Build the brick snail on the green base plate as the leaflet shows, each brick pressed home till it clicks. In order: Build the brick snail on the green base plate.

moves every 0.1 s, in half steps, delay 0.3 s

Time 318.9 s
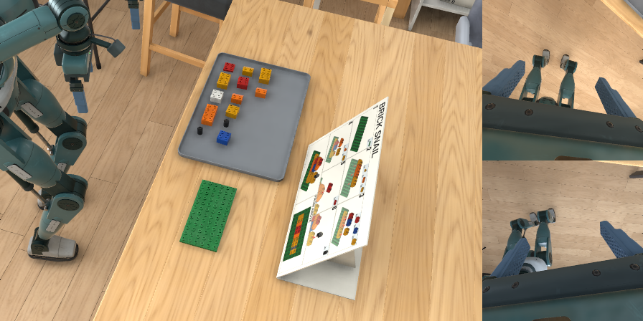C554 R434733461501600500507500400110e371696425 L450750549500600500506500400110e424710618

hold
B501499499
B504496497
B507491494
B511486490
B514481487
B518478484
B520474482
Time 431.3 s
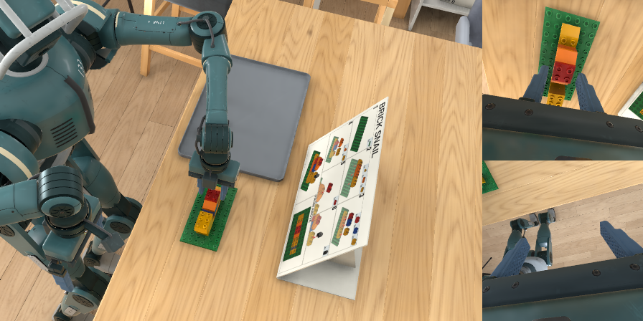C554 R450733361501600500472500404110e377696349 L506789436500600499596500473044e499728511

L485494608
L483506612e487498607
L483514612e480504607
L483516612e472508605
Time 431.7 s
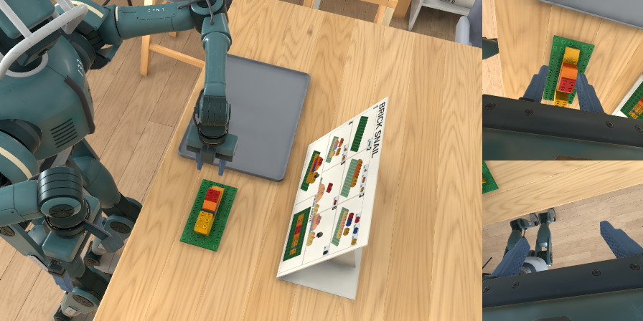C554 R450733361501600500472500404110e377696349 L503783453501600499596499473044e499725529

L483516612
L484516609
L485520601
L486528591
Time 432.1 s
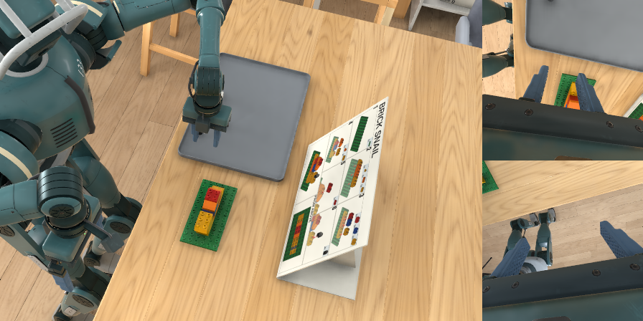C554 R450733361501600500472500404110e377696349 L500786476501600499596499473044e492726552

L489538567
L493544540
L498538518
L500528507
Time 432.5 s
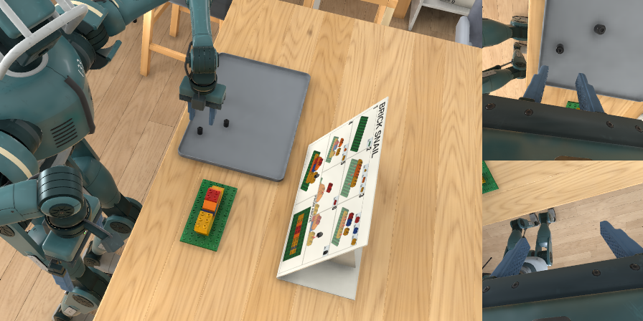C554 R450733361501600500472500404110e377696349 L497791495501600499596499473044e482732569

L501514502
L500504500501500502500
hold
hold
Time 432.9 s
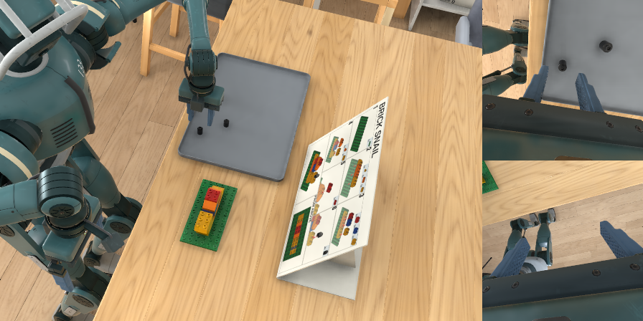C554 R450733361501600500472500404110e377696349 L496797497500600500596500473044e481734571

L500506500500500500487
L499512498
L499524496
L499532496
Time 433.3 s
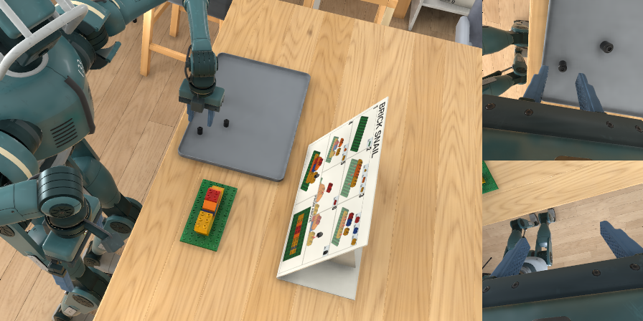C554 R450733361501600500472500404110e377696349 L496798497500600500596500473038e481734571

L499536498e506506494
L500532500
L500522500
L500514500
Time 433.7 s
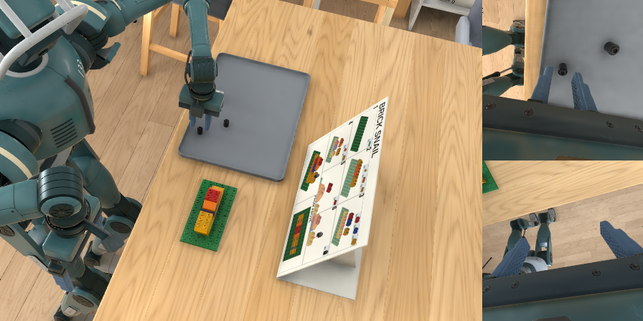C554 R450733361501600500472500404110e377696349 L496804497499600500596501473031e483736570

L500506500
hold
hold
hold
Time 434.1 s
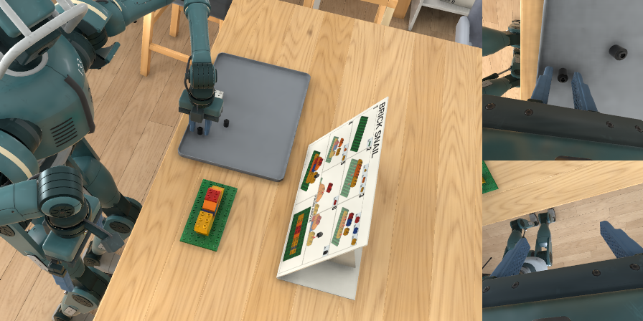C554 R450733361501600500472500404110e377695348 L496807497500600500596500473031e483737569

L500500500500500500469
hold
hold
hold
hold
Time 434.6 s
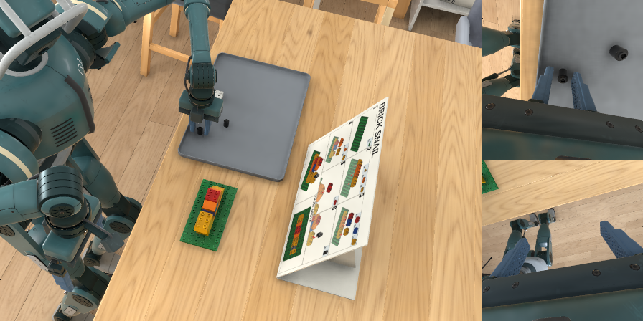C554 R450733361501600500472500404110e377695348 L496807497500600500596500473020e483737569

hold
L500494500
L500482500
L501462497
L501440494
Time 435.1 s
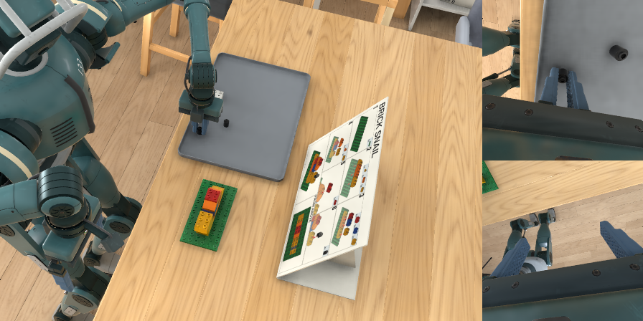C554 R450733361501600500472500404110e377695348 L496807497500600500596500473014e483737569

L502424482
L503414462
L506420436e532452443
L507438413
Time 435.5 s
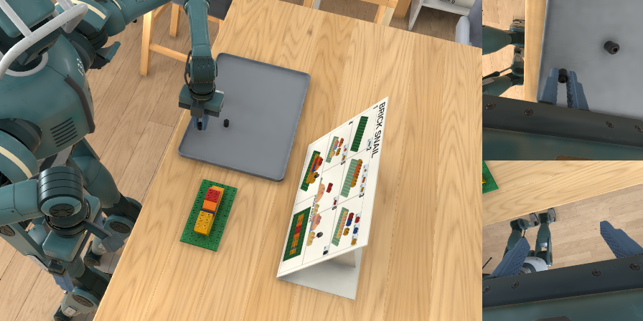C554 R450733361501600500472500404110e377695348 L497798496500600500596500473014e483733569

L507460399
L507478392
L509490391
L508496389
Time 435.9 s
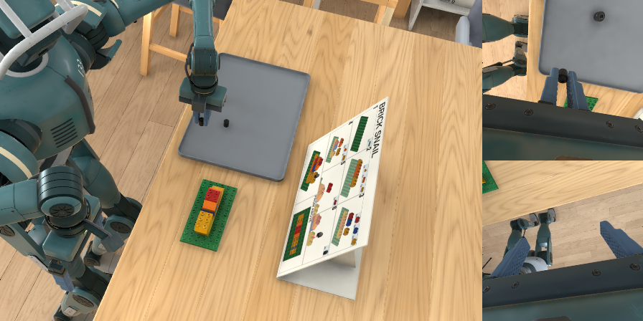C554 R450733361501600500472500404110e377696349 L498784484500600500596500473014e489726559

L510498388
L510498388e511492390
L510498388
L511498390
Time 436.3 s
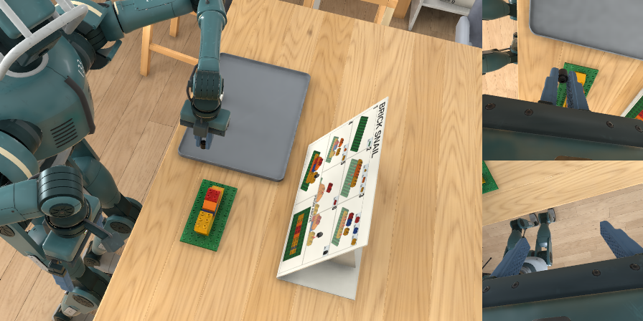C554 R450733361501600500472500404110e377696349 L499780458499600501596501473014e498723530

L510500392
L510500395
L508510411
L507528438
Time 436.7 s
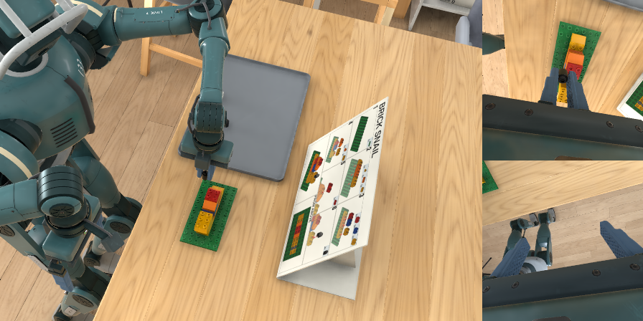C554 R450733361501600500472500404110e377696349 L501780437499600501596501473014e498722513

L506540465
L506536487
L503524498499500498500
L501512502
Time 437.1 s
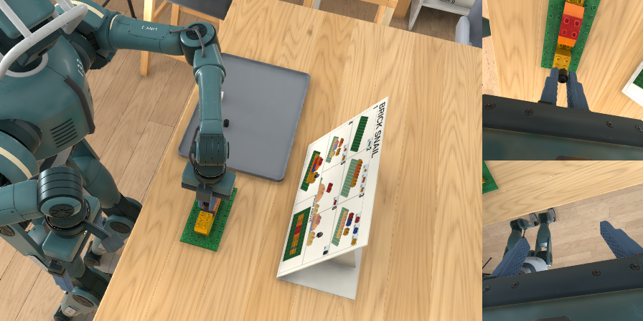C554 R450733361501600500472500404110e377696349 L502782419499600501596501473014e495725494

L500504500
hold
hold
L500510500
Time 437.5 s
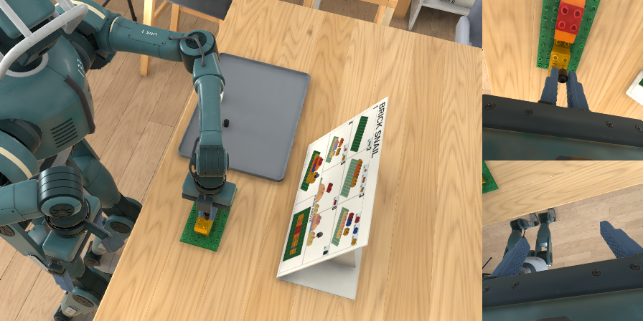C554 R450733361501600500472500404110e377696349 L503788417500600500596500473014e495728492

L500518500
L500518500
L500512500
L500508500
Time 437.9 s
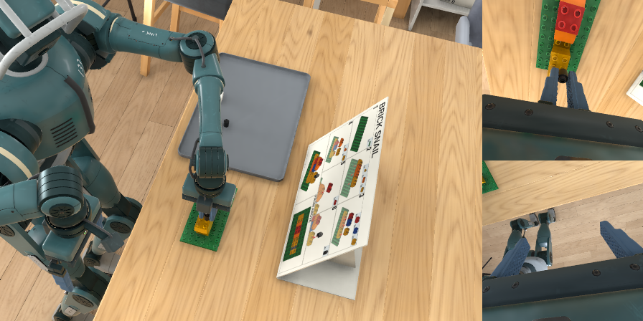C554 R450733361501600500472500404110e377696349 L503789417499600500596500473014e495729492

L500506500
L500506500
L500508500
L500510500
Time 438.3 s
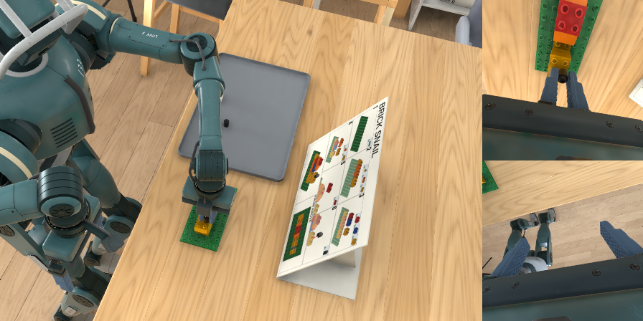C554 R450733361501600500472500404110e377696349 L503791417500600500596500473014e495730492

L500512500
hold
hold
L500506500
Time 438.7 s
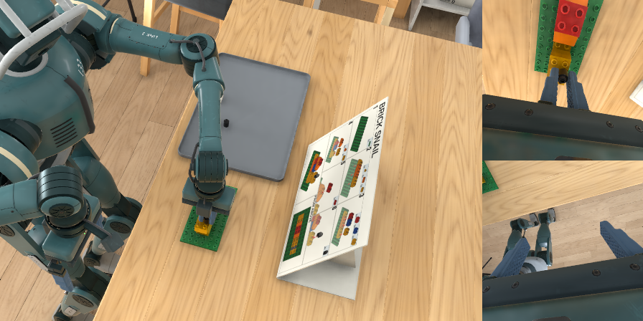C554 R450733361501600500472500404110e377696349 L503792417500600500596500473014e495731492

L500504500
L500502500
hold
hold
L500502500500500500517
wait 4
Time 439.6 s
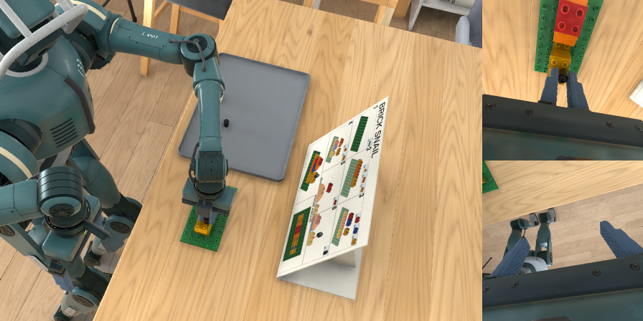C554 R450733361501600500472500404110e377696349 L503792417500600500596500473019e495731492

hold
L500494500
L500484500
L501468504
L501450509500502500500
